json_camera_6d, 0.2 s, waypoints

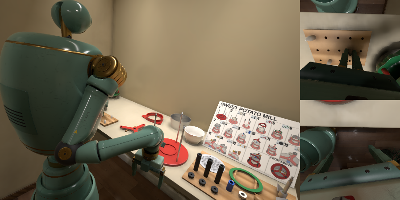R -15 334 611, -11 94 32, 90 23 -37, 110. L -360 105 1066, -11 94 32, -63 -31 71, 13. Base. Camera 508, 11 -94 -32
{"right": {"position": [-0.015, 0.334, 0.611], "rotation": [0.419, -0.242, 0.875, 0.901, 0.232, -0.367], "gripper": 0.110}, "left": {"position": [-0.360, 0.105, 1.066], "rotation": [-0.770, 0.119, -0.627, -0.628, -0.314, 0.712], "gripper": 0.013}, "base": [0.000, 0.000, 0.000]}

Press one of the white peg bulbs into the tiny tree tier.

{"right": {"position": [-0.014, 0.334, 0.611], "rotation": [0.419, -0.242, 0.875, 0.901, 0.232, -0.367], "gripper": 0.110}, "left": {"position": [-0.359, 0.096, 1.063], "rotation": [-0.768, 0.118, -0.629, -0.630, -0.313, 0.711], "gripper": 0.000}, "base": [0.000, 0.000, 0.000]}
